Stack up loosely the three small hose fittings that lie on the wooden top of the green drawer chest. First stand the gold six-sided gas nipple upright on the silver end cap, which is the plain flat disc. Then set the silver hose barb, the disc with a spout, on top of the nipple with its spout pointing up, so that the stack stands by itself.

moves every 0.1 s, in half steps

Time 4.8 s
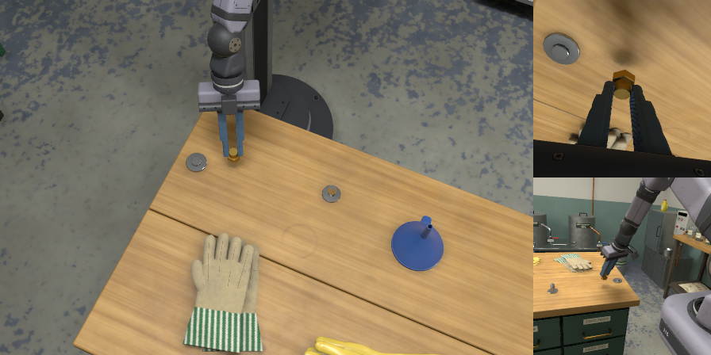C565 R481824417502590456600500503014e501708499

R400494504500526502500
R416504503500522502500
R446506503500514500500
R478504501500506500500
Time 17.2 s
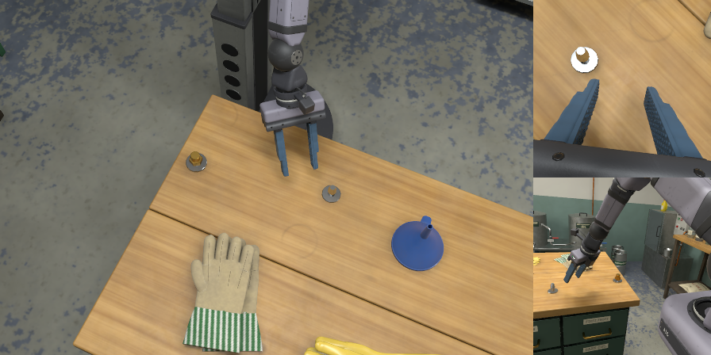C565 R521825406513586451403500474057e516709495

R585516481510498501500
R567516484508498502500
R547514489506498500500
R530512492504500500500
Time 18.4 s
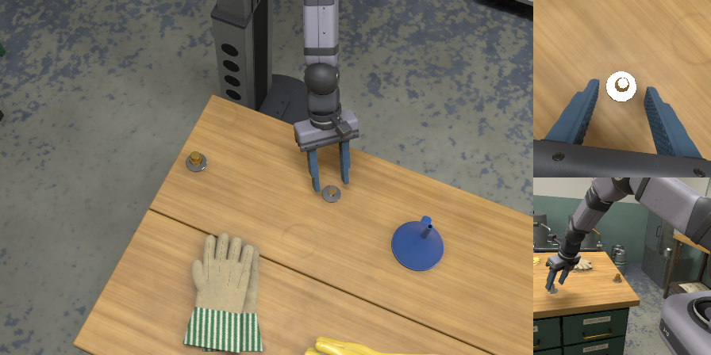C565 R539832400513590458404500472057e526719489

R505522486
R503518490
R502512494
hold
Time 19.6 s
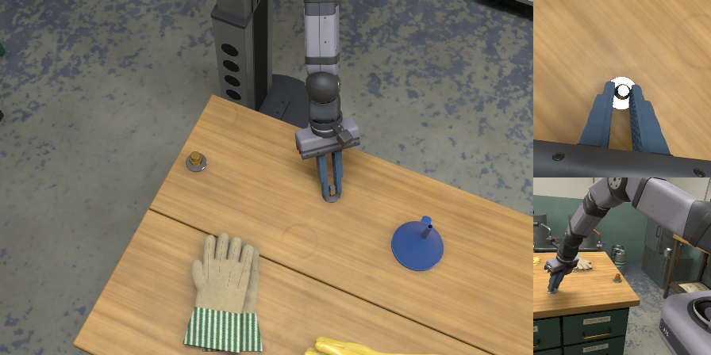C565 R539835398513590458404500472019e526723487

R498494500500500500490
R496482500
R486470503
R472460508500502500500
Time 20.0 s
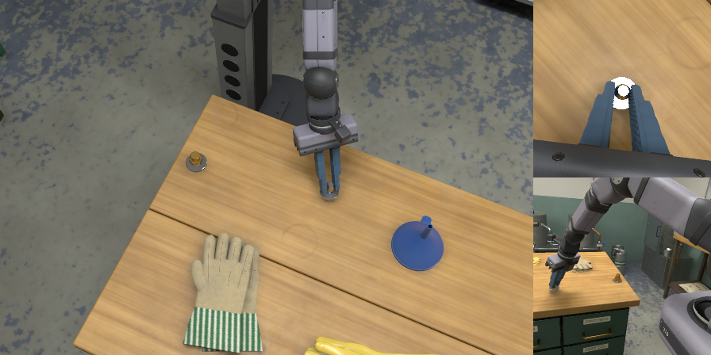C565 R538832398513590458404500472018e526721488

R451458513500508500500
R429458516500516500500
R413464521502522500500
R405472524502524500500
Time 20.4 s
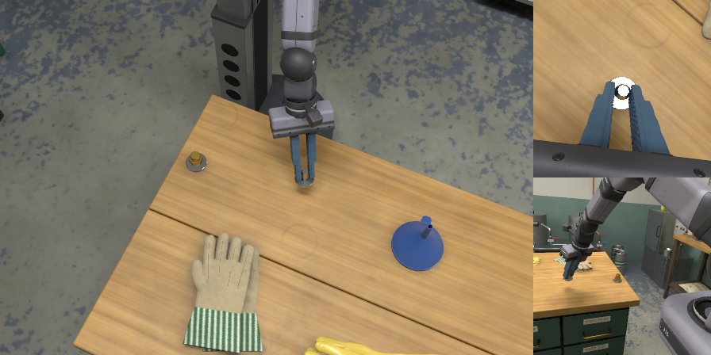C565 R521822402507590457401501485018e520712493

R403482524500522500500
R401486524500522502500
R403488524500522502500
R403492524500522500500
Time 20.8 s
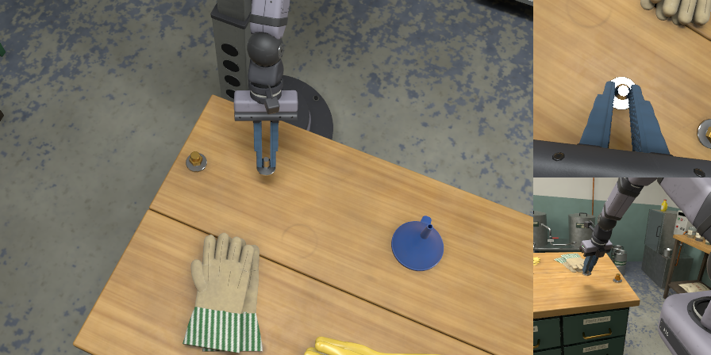C565 R499819408500590456400500501018e512707497

R401496524500524500500
R399498524500524500500
R411500521500520502500
R427502518500516502500
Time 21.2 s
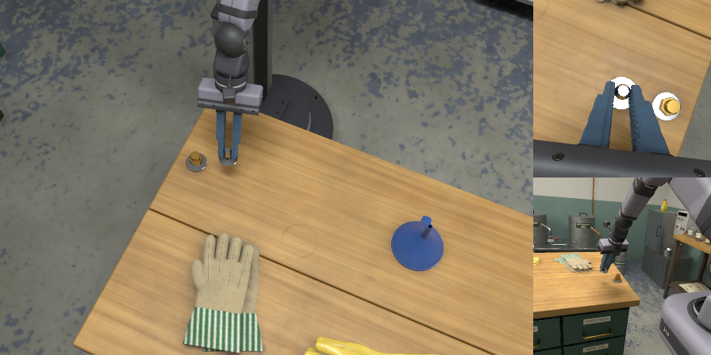C565 R479819413493590456402501518018e504706500

R447506513500512500500
R464506508500508500500
R480504505500506502500
R492502502
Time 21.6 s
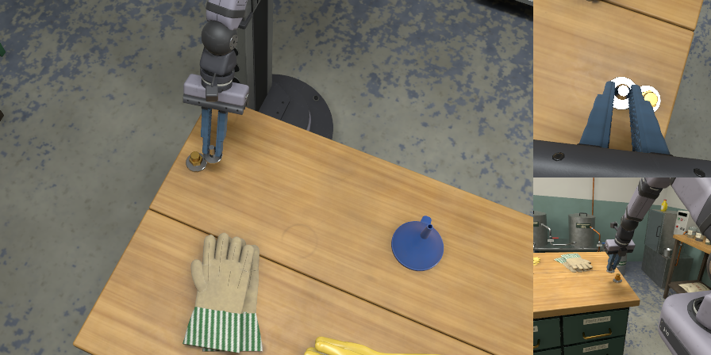C565 R472820415490590457403500524018e500707500

hold
hold
hold
R492500502
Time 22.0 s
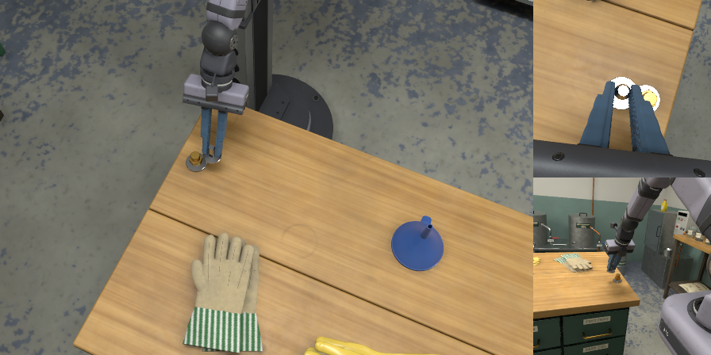C565 R472820415490590457403500524018e500707500

R480502505
R468506508
R461508510
R462512508
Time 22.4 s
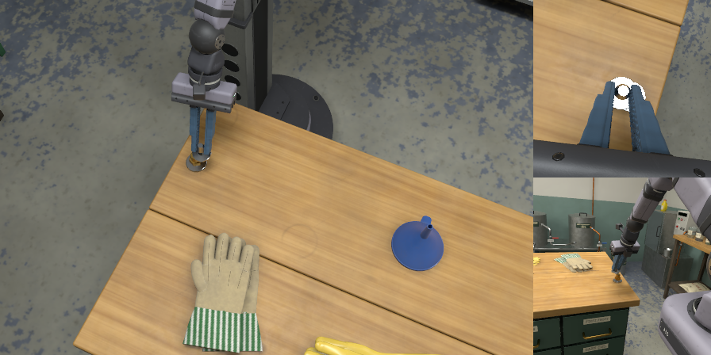C565 R464822417490590457403500524018e497708501

R472514506
R484516505
R492514502500500500500
R496510500
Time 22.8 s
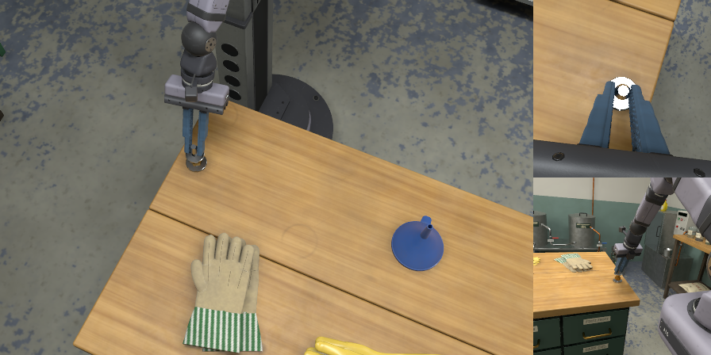C565 R461825418490590457403500524018e494711500

R500506500
hold
hold
hold
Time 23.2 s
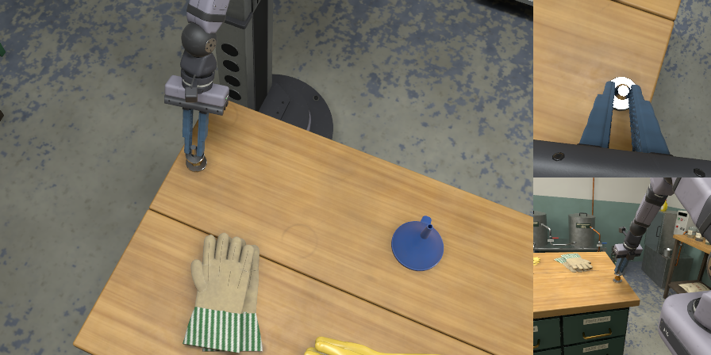C565 R461825418490590457403500524018e494711500

R500502500500500500538
hold
hold
hold
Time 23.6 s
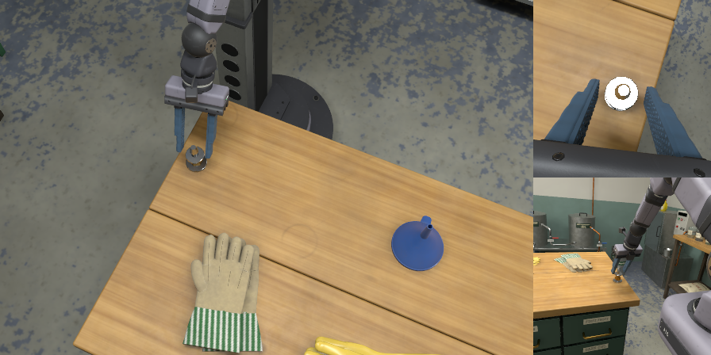C565 R461825418490590457403500524056e494711500

R500498502
R502490504
R502480508
R503468514
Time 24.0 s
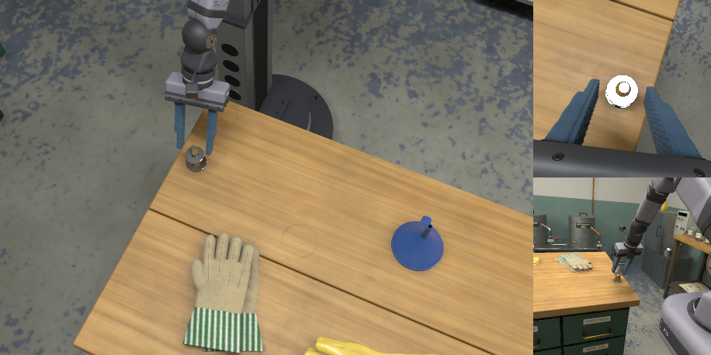C565 R462822419490590457403500524056e495709501

R503458520
R505442524
R506430526
R503434524
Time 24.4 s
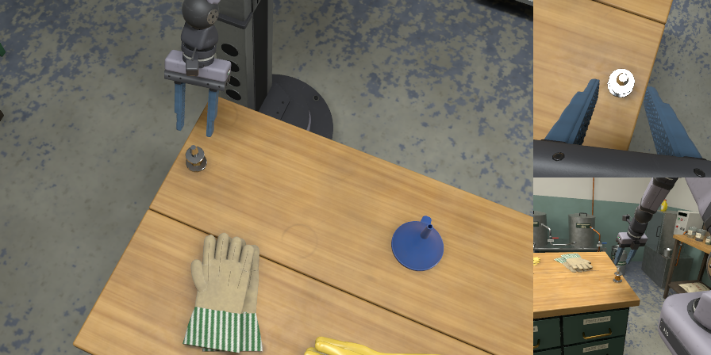C565 R463809424489589456403500524056e498700508

R503444518
R503456512
R503470510
R500484506
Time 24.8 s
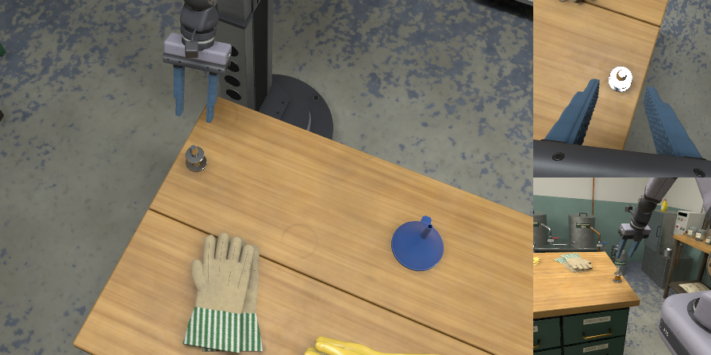C565 R463800427490589457403500524056e500694514

hold
R500500498
hold
hold
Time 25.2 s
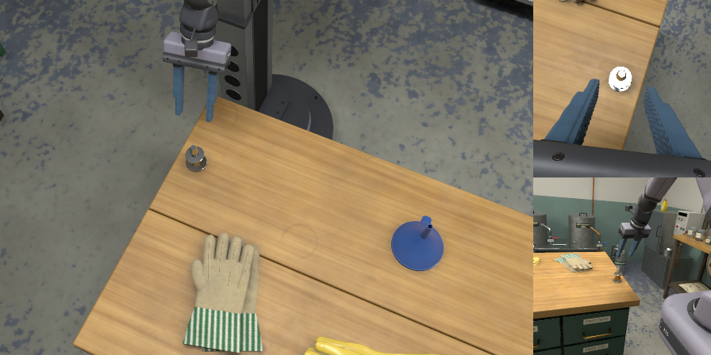C565 R463800427490590457403500524056e500694514

hold
hold
hold
hold
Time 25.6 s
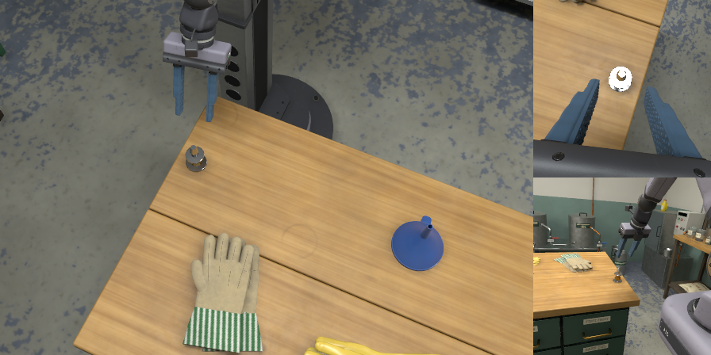C565 R463800427490590457403500524056e500694514

hold
hold
hold
hold
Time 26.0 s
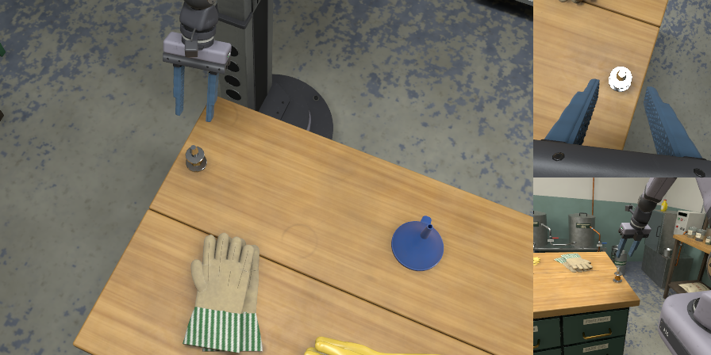C565 R463800427490590457403500524056e500694514

hold
hold
hold
hold
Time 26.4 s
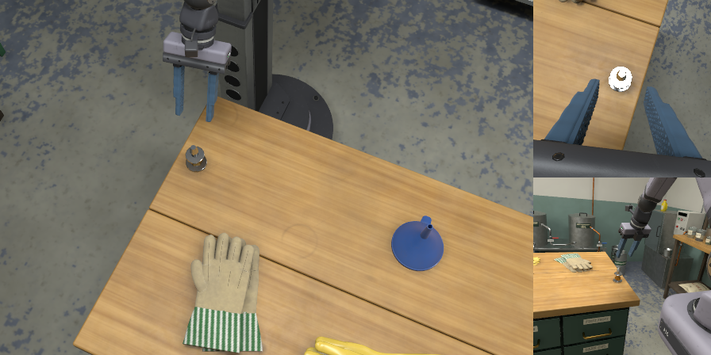C565 R463800427490590457403500524056e500694514

done
